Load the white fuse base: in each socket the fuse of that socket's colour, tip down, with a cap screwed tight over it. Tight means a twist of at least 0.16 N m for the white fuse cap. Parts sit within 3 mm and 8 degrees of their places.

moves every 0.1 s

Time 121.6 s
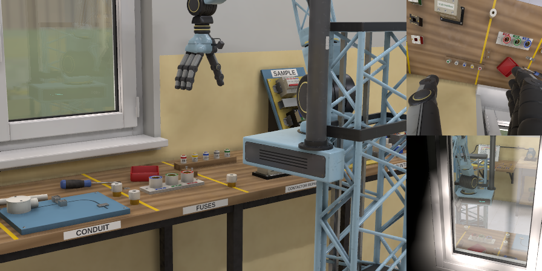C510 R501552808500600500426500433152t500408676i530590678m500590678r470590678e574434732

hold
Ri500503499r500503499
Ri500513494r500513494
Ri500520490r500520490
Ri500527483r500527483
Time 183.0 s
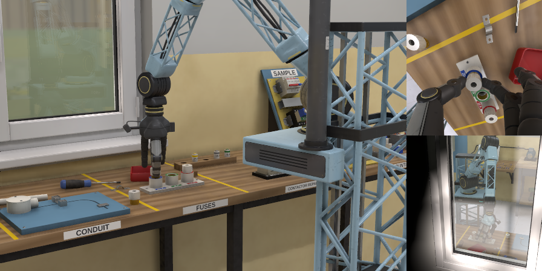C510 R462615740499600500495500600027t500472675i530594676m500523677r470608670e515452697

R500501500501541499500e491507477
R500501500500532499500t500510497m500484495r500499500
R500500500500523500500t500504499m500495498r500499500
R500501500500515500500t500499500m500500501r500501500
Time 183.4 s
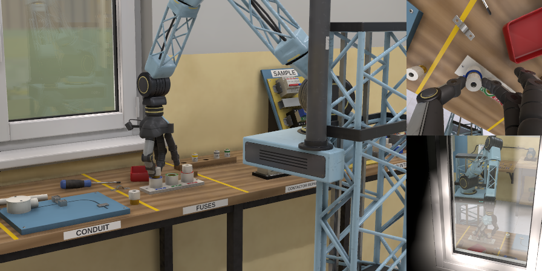C510 R462615739500600500538500592029t500472675i530594676m500524677r470606671e512455690

R500501500500507500500m500501500
Rt500499500
R500500501500500500500t500499500m500500499
Rt500497500i500504498m500503500r500502499
Rt500495500m500505500
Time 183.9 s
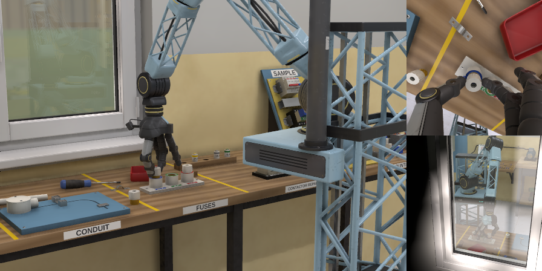C510 R462616740500600500542500591033t500470675i530595675m500526677r470609670e512455689

R501500500m500504500
R501500500500498500500t500498500i500511494m500503500r500506496
R500498499500488500500i500518490m500502500r500510492
R500495499500476500500
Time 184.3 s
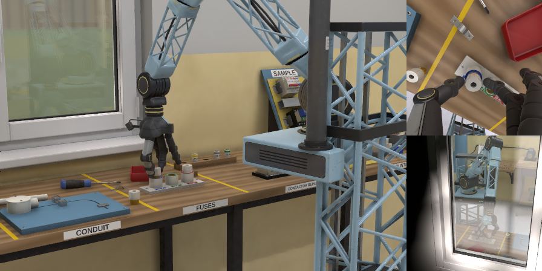C510 R462615739500600500535500594041t500466675i530607669m500530678r470613666e513455690

R500494499500464500500t500500501i500515490r500509493e509492512
R500494500499457501500i500510492r500509492e510492516
R500495500499454500500i500507494r500508493e510492520
R501497500500453500500i500504497r500505496e510493521
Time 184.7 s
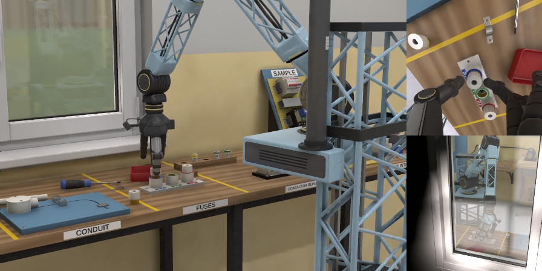C510 R462613739500600500475500597042t500466676i530622659m500531678r470620661e517451697

R500498500500453500500r500505496
R501499500499453500500i500501499
R500499501499453500500
R500499501499453501500
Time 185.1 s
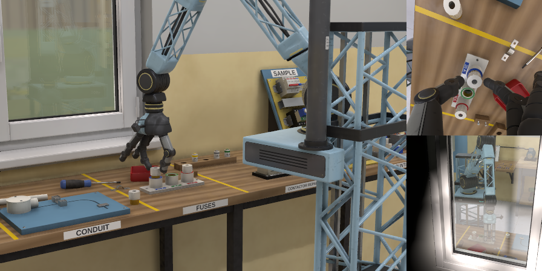C510 R462613739500600500418500557042t500466676i530624657m500531678r470623658e520449706

R500500500500454501500
R501500500500454500500
R500500500499453500500
R500500501499453500500e506500518
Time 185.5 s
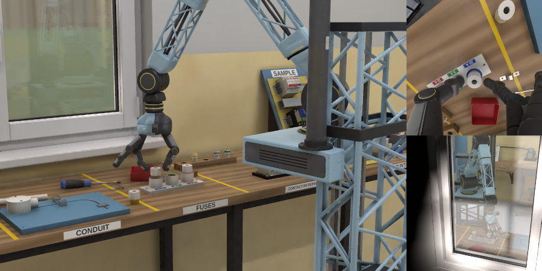C510 R462612739500600500401500489042t500466676i530625657m500531678r470623658e523448715

R500500501500454500500
R500499499500453500500
R500499500499453500500
R501500501499454500500
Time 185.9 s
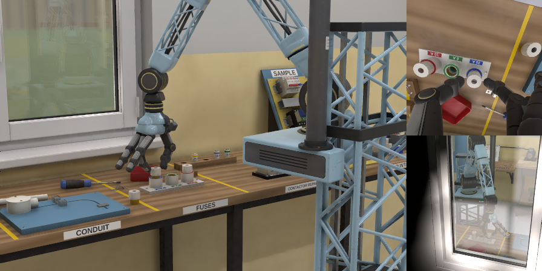C510 R462612739500600500432500427042t500466676i530625657m500531678r470623658e526449723

R500500500500454501500
R500500500500453501500
R500500500499453500500
R500500500499453500500
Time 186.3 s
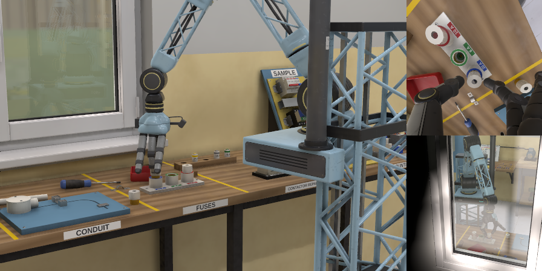C510 R462612739500600500496500400042t500466676i530625657m500531678r470623658e529450732

R500500500500453500500e506503518
R501500500500454500500
R500501500500454500500
R500502501499453501500
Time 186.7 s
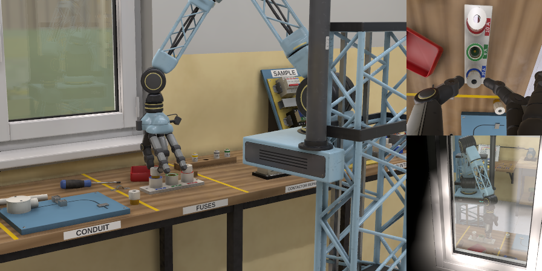C510 R462613739500600500563500422042t500466676i530625657m500531678r470623658e532452740

R500503500499453501500
R500505500500455500500t500502500m500499501
R500506500500461500500t500506500m500496501e501508516
R500505500500470500500e501507513
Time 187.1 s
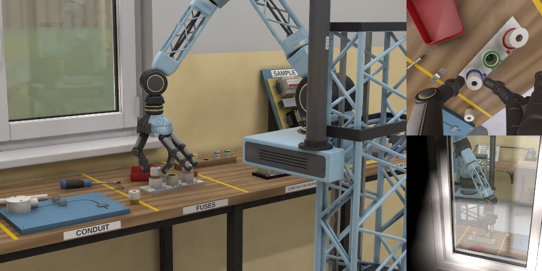C510 R462615739500600500597500477039t500468676i530625657m500530678r470623658e534455750

R500503500500484501500t500505500m500494500e501504508
Rt500505500m500494500
R500500500500500500500t500505500m500499500
Rt500503499i500499501m500494498r500501499
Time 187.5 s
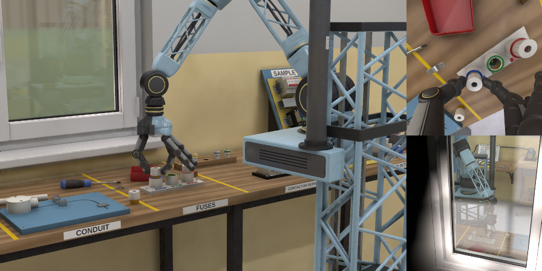C510 R462615739500600500600500492031t500472676i530625657m500526679r470623658e534456752

R500500500t500508497i500495505m500485495r500498501
R500500500500502500500t500513495i500493506m500477491r500494505
R500500500500513500500t500514495i500493506m500477491r500492506
R500499500500525500500t500515495i500492506m500476491r500494505
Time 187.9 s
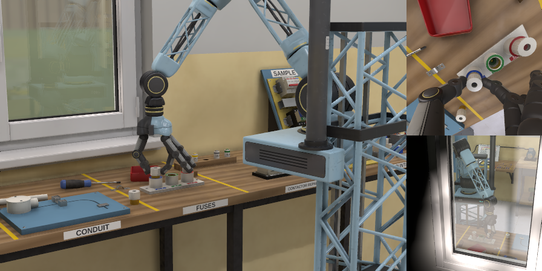C510 R462615739500600500599500484028t500474676i530618662m500525678r470614666e533456751

R500499500500537500500t500514495i500492506r500496503
R500500500500546500500i500492506r500498501
R500500500500549500500i500492505
R500499500500550499500i500493505r500498501
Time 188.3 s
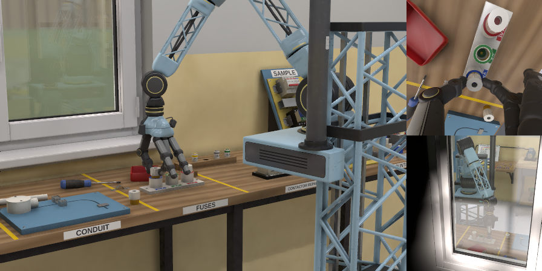C510 R462616739500600500570500428027t500474676i530609669m500525678r470609670e531453743

R500500500500550499500i500494503r500495503
R500500500501549500500e491494473
R500499500501549500500i500499500r500495503
R500500499500550500500i500496502
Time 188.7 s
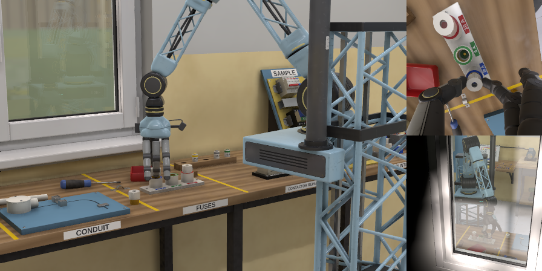C510 R462616739500600500502500400027t500474675i530603673m500525678r470604672e527451732

R500500500500550500500i500494503r500497501
R500500500500549499500
R500500500500549499500i500496502r500497501
R500500500501550499500i500497501r500496502
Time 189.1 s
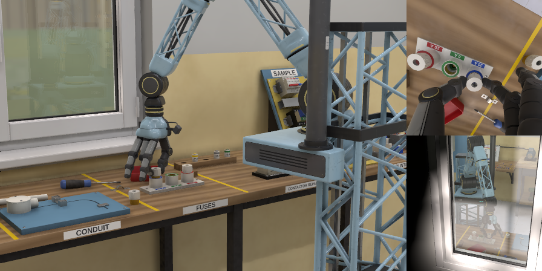C510 R462616739500600499433499426027t500474675i530597675m500525678r470600674e524450724

R500500500501550500500r500495502e491499474
R500500500500549500500
R500500500500549500500
R500500501500549499500
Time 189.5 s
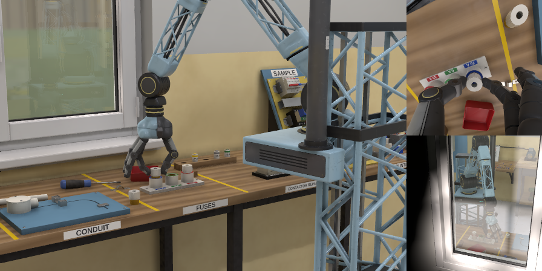C510 R462616739499600499400499492027t500474675i530595676m500524678r470595676e521450714

R500500500501550499500
R500500500501550499500
R501500500500549500500
R501500501500549500500e492504476
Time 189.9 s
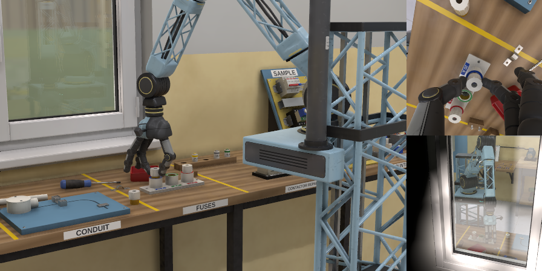C510 R462616739500600499422500562027t500474675i530595676m500525678r470595676e518451705

R501500501500550499500
R500500500501550499500
R501500500501549499500
R501500500500548500500
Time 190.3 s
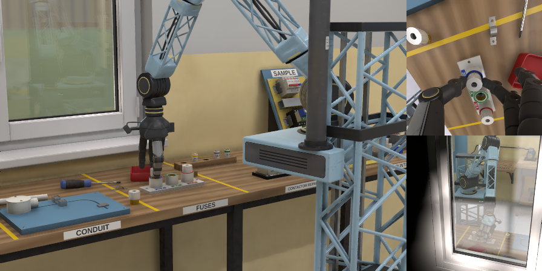C510 R462616739500600500485500599027t500474675i530595676m500524678r470595676e514453694

R501500500500541500500
R501500500500532499500t500511496m500483494r500499500
R501500500500523499500t500504499m500494499r500499500
R501500500500515500500t500499500m500501500r500501500
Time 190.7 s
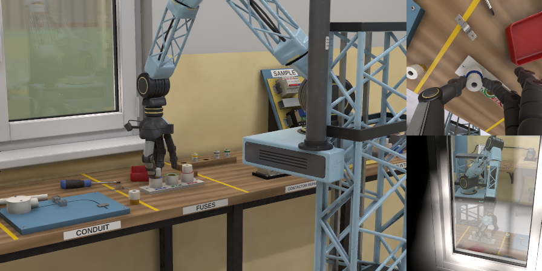C510 R462616739500600500536500593028t500473676i530595676m500525678r470594676e511456688

R501500500500508500500r500501500
hold
Rt500499500m500501500
Rt500497500m500503500
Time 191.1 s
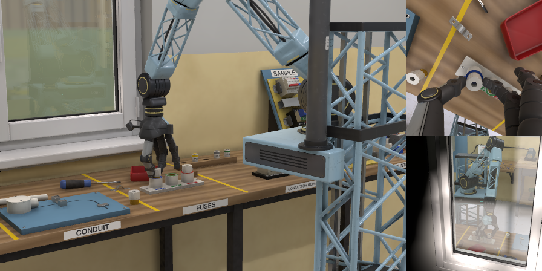C510 R462616739500600499542500591032t500471676i530595676m500527678r470596676e511456687

Rt500494500i500510495m500506500r500509495
Rt500494500i500517491m500504500r500517491
Rt500497500i500517490r500517490
R500499500500498500500i500516489r500516489
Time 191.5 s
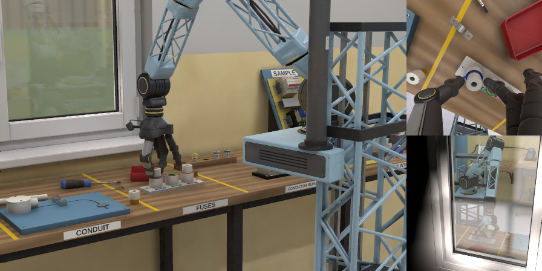C510 R462616739500600500542500591042t500466676i530612667m500531678r470612667e511456687

R500497500500488500500i500513490r500513490
R500495500500476500500i500510492r500510492
R500495500500465501500
R500495500500457501500e510492517
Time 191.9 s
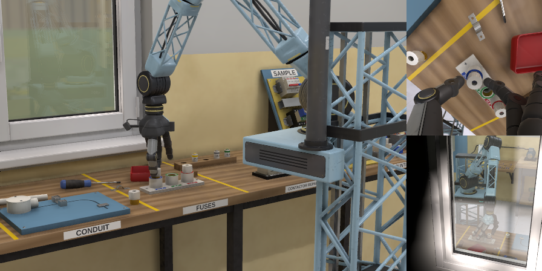C510 R462614739500600500502500600042t500466676i530623658m500531678r470623658e514453691

R501495500500453500500
R501496500500453500500i500501499r500501499
R500498501499453500500
R500499501499453500500
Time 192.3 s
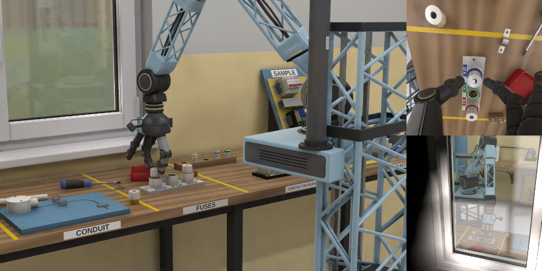C510 R462613739500600500436500576042t500466676i530624657m500531678r470624657e518450700

R500500500500453500500
R500500500500453500500
R500500500499454500500
R500500500499454500500
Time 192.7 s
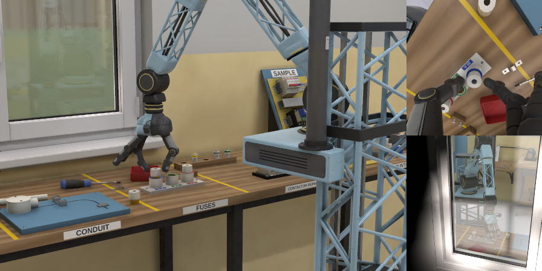C510 R462613739500600500401500516042t500466676i530624657m500531678r470624657e521449709

R501499500499453501500e507498517
R501499500499453501500
R500500500500454500500
R500501501500454500500
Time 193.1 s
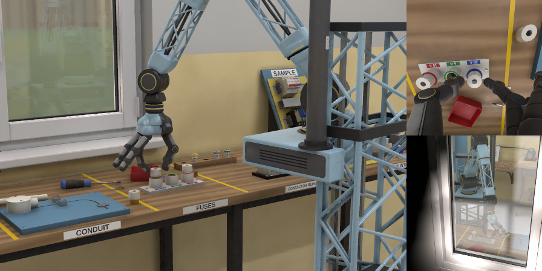C510 R462613739500600500415500448042t500466676i530624657m500531678r470624657e524449717

R500500500500453500500
R500500501500453500500
R500500500499453500500
R500500500499454500500
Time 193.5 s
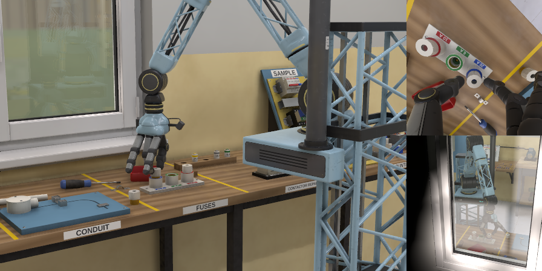C510 R462613739500600500470500405042t500466676i530624657m500531678r470624657e527449726

R500499501500454501500
R500499500500453501500
R500500500499453500500
R500500500499454500500
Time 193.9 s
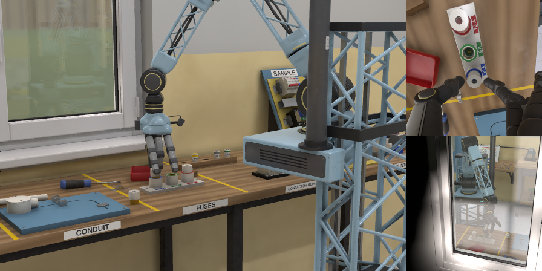C510 R462613739500600500540500408042t500466676i530624657m500531678r470624657e530450735

R500501500500454500500e505505518
R501503500500453500500
R500504500500453500500
R500505501499455501500t500502500m500498500
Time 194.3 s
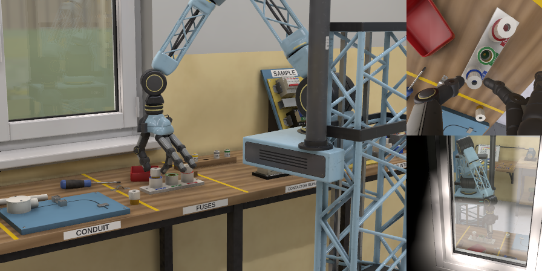C510 R462614739500600500590500456042t500466676i530624657m500531678r470624657e532453744

R500505500499461501500t500505500m500495500
R500505500500470500500t500505500m500494500
R500503499500484500500t500505500m500495500
R500501500500495500500t500505500m500494500
